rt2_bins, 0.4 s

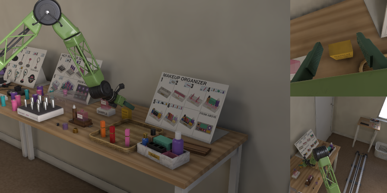R 876 395 75, 48 65 -59, 81 -59 0, 78. Base. Camera 1181 -1486 745, -10 95 -31, 99 11 0

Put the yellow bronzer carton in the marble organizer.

0 128 128 122 128 128 128 65 128 128 128
